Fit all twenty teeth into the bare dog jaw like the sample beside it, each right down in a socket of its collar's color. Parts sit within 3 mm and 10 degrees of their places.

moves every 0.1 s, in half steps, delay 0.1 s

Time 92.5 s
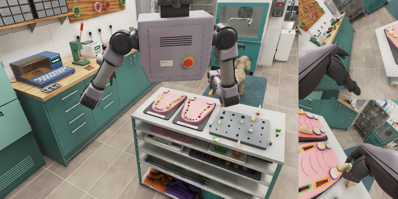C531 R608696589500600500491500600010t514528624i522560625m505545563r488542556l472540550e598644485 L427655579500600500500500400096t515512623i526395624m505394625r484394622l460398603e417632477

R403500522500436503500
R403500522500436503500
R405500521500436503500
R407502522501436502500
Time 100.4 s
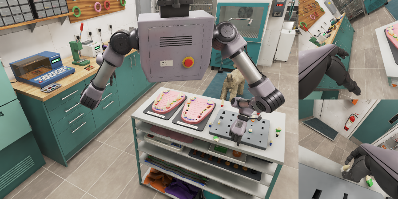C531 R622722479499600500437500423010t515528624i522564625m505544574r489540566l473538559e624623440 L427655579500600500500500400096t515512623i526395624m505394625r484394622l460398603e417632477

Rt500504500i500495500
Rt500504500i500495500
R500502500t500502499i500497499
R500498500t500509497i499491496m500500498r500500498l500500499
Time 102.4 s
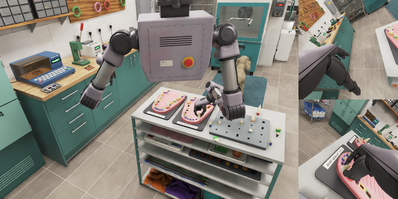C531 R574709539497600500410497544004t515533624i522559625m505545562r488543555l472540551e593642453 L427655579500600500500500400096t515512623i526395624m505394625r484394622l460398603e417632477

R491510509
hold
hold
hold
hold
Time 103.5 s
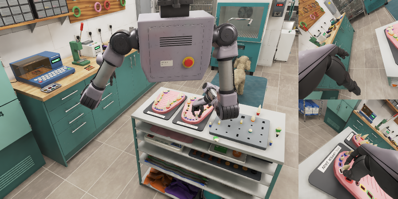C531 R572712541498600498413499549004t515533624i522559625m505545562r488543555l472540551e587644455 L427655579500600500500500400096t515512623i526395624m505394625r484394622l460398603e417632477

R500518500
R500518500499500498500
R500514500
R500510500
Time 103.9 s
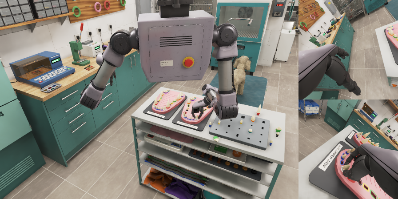C531 R572716541498600497413500549004t515533624i522559625m505545562r488543555l472540551e586644457 L427655579500600500500500400096t515512623i526395624m505394625r484394622l460398603e417632477

hold
hold
hold
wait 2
R500502500t502508498i499492498
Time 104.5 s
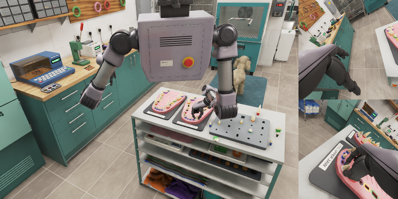C531 R572717541499600497413500549004t515533624i522559625m505545562r488543555l472540551e586644457 L427655579500600500500500400096t515512623i526395624m505394625r484394622l460398603e417632477

Rt500501500i500499500
Rt500499500i500501500
hold
Rt500499500i500501500
Rt500499500
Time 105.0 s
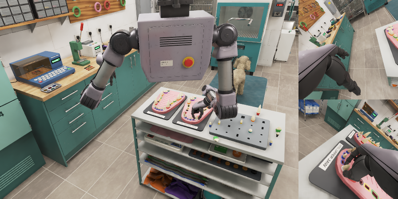C531 R572717541499600497413500549006t514531624i522561625m505545562r488543555l472540551e586644457 L427655579500600500500500400096t515512623i526395624m505394625r484394622l460398603e417632477

Rt500495500i500505500m500500501r500500501
Rt501490500i501510500m500499505r500498505l500499504
R500500500t501485500i501512500m500498507r500499505l501498505
R500496500t501486500i501510500m500498507r500499505l501498506
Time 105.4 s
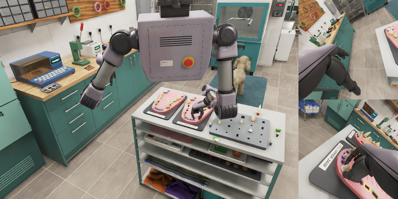C531 R572717541499600497413500549013t515527624i522566625m505544564r488542557l472539552e586644457 L427655579500600500500500400096t515512623i526395624m505394625r484394622l460398603e417632477

R500484500t500494500i501507500m500500506r500499505l500499504
R502470499t499500500i500502500m500501504r500499505l500500503
R509450496500498500500t500502500m500501503r500499504
R520438491500490500500l500500501
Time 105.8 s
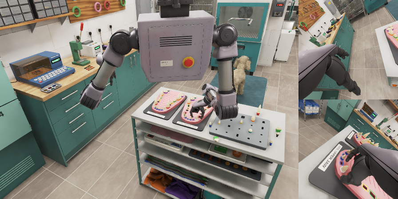C531 R572714541499600498413500549029t515516624i523576625m505543572r489541564l473537558e586644456 L427655579500600500500500400096t515512623i526395624m505394625r484394622l460398603e417632477

R548450478500476500500t500501500
R575474464500462500500
R597490453500450500500
R609496450502444499500
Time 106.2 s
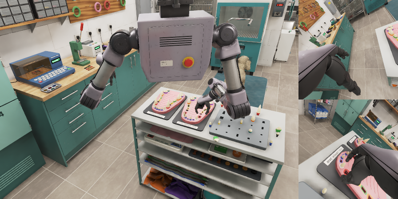C531 R582704536499600498406500534027t515517624i523576625m505544574r489540566l473537559e603640453 L427655579500600500500500400096t515512623i526395624m505394625r484394622l460398603e417632477

R609500450502446499500
R608502448500444500500
R607500451501444502500
R611500448501444502500
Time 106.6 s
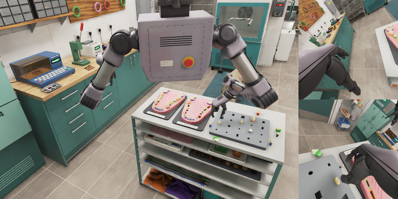C531 R606703525501600499400501492027t515517624i523576625m505544574r489540566l473537559e629626456 L427655579500600500500500400096t515512623i526395624m505394625r484394622l460398603e417632477

R609500450502446499500
R611502448502444499500
R606504449501444502500
R603508451501446502500
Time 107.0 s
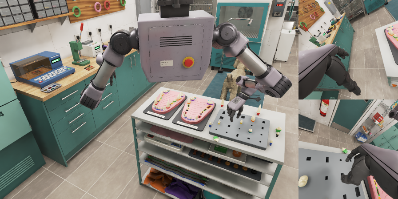C531 R630703514500600501413501452027t515517624i523576625m505544574r489540566l473537559e642615459 L427655579500600500500500400096t515512623i526395624m505394625r484394622l460398603e417632477

R589526459502454499500
R564544469500468500500
R532546482499480498500
R510536493
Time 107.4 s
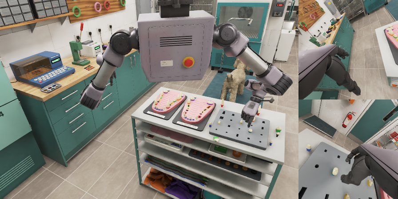C531 R649708505498600502433500426027t515517624i523576625m505544574r489540566l473537559e642616462 L427655579500600500500500400096t515512623i526395624m505394625r484394622l460398603e417632477

R500520500
hold
R498500501500500500500
hold
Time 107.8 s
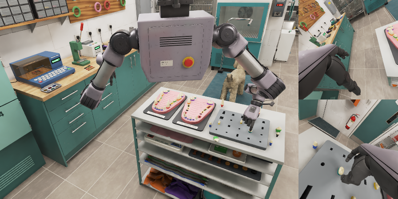C531 R650713504499600502436500423027t515517624i523576625m505544574r489540566l473537559e638621463 L427655579500600500500500400096t515512623i526395624m505394625r484394622l460398603e417632477

hold
hold
R501512502t500503500i500497500
R501522502498502501500t500505500i500495500
R500526503497502502500
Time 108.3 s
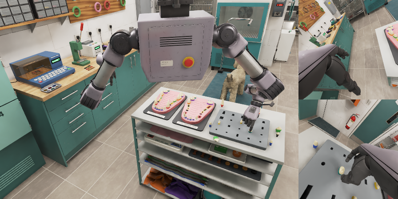C531 R650715504498600502436500423025t515519624i523574625m505544574r489540566l473537559e637622464 L427655579500600500500500400096t515512623i526395624m505394625r484394622l460398603e417632477

R501528502t500504500i500495500
R500522500t500503500i500495500
R499514498t500503500i500495500
R500506500t500504500i500495500
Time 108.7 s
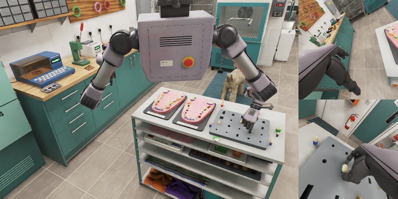C531 R650720504497600500435498424017t515524624i522568626m505544574r489540566l473537559e633627468 L427655579500600500500500400096t515512623i526395624m505394625r484394622l460398603e417632477

Rt500504500i500495500
R500502500t500501500i500498500
R500500500t500505499i499494498r500500499
R500486500t501512497i499488496m500500497r500500497l500500498
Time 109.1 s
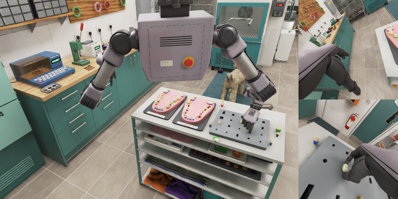C531 R651720504497600500435499424014t515525624i522565626m505544574r489540566l473537559e632627469 L427655579500600500500500400096t515512623i526395624m505394625r484394622l460398603e417632477

R500468500t502517495i499484494
R501444502500502500500m500500497r500500497l500500497
R499426508500506500500t503517495i499484494m500500497r500500497
R486436532500518500500t503516496m500500497l500500498
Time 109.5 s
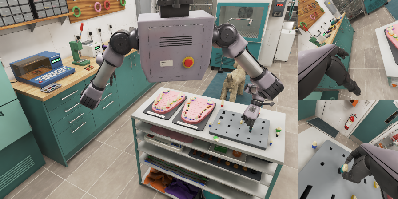C531 R650711505498600501434499425011t514527624i522563625m505544571r489540563l473538556e637622465 L427655579500600500500500400096t515512623i526395624m505394625r484394622l460398603e417632477

R471454562498532501500m500500497r500500497l500500498
R459480591498544501500
R454494608500554500500m500500497r500501497l500501498
R452500615500558500500
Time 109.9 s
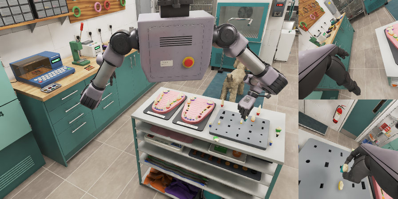C531 R644703520499600500417499445011t514527624i522563625m505544567r489540559l473538554e642617468 L427655579500600500500500400096t515512623i526395624m505394625r484394622l460398603e417632477

R452500615500558500500t504517496m500500497r500501498l500501498
R450500619500560500500
R452500615500560500500
R452500615502560499500m500501499r500501499l500501499
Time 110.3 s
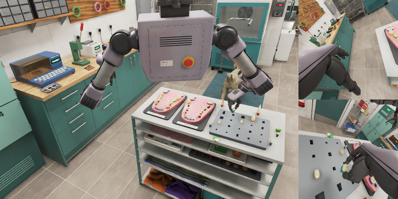C531 R633703545499600500401499486011t514527624i522563625m505544564r488542557l473539552e635626480 L427655579500600500500500400096t515512623i526395624m505394625r484394622l460398603e417632477

R450500616502558499500
R449500618500560500500
R450500619499560498500
R450500616500560497500
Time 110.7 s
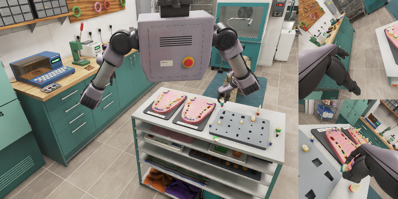C531 R622703571498600499405499531012t514527624i522563625m505545563r488542556l472540551e625632492 L427655579500600500500500400096t515512623i526395624m505394625r484394622l460398603e417632477

R454504611502558499500
R459520598502552499500
R468534579502540499500
R481538546500524497500
